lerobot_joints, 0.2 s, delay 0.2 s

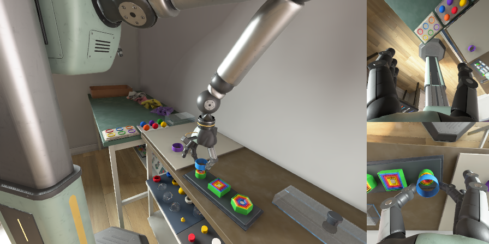R joints 54 103 -115 134 -34 -29 50, 156 -422 71, 1 1 -100, 61 80 2, 42, tips 0 -31 145, 23 78 145, 0 29 146, -23 77 145. L joints 140 31 -112 127 -68 37 -85, 394 115 441, 0 0 -100, 0 -100 0, 126, tips 0 76 145, 23 -74 147, 0 -74 147, -23 -74 147. Torso joints 853. Camera -372 -467 435, 91 21 -36, 24 -97 4
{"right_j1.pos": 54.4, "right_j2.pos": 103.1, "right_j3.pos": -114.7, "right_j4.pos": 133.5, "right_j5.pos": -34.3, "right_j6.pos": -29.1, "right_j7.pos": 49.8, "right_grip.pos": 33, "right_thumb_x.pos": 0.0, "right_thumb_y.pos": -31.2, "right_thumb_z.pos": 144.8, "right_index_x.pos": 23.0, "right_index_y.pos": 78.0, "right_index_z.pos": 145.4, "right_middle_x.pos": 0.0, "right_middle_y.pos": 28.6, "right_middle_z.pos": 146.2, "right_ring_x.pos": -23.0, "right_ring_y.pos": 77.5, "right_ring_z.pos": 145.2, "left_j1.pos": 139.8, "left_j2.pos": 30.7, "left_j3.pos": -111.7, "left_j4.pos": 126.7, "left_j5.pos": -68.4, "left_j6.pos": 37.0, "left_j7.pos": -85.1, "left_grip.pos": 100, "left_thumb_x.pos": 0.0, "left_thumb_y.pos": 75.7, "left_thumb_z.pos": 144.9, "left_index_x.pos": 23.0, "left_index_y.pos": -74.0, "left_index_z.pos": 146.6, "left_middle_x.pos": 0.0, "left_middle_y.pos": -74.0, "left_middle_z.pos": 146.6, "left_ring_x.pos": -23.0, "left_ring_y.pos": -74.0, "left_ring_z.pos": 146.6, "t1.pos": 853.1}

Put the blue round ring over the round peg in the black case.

{"right_j1.pos": 53.8, "right_j2.pos": 103.4, "right_j3.pos": -115.5, "right_j4.pos": 133.3, "right_j5.pos": -32.7, "right_j6.pos": -29.2, "right_j7.pos": 48.6, "right_grip.pos": 22, "right_thumb_x.pos": 0.0, "right_thumb_y.pos": -21.9, "right_thumb_z.pos": 142.9, "right_index_x.pos": 23.0, "right_index_y.pos": 77.9, "right_index_z.pos": 145.4, "right_middle_x.pos": 0.0, "right_middle_y.pos": 16.2, "right_middle_z.pos": 142.9, "right_ring_x.pos": -23.0, "right_ring_y.pos": 78.1, "right_ring_z.pos": 145.3, "left_j1.pos": 139.8, "left_j2.pos": 30.7, "left_j3.pos": -111.7, "left_j4.pos": 126.8, "left_j5.pos": -68.4, "left_j6.pos": 37.0, "left_j7.pos": -85.0, "left_grip.pos": 100, "left_thumb_x.pos": 0.0, "left_thumb_y.pos": 75.7, "left_thumb_z.pos": 144.9, "left_index_x.pos": 23.0, "left_index_y.pos": -74.0, "left_index_z.pos": 146.6, "left_middle_x.pos": 0.0, "left_middle_y.pos": -74.0, "left_middle_z.pos": 146.6, "left_ring_x.pos": -23.0, "left_ring_y.pos": -74.0, "left_ring_z.pos": 146.6, "t1.pos": 853.1}
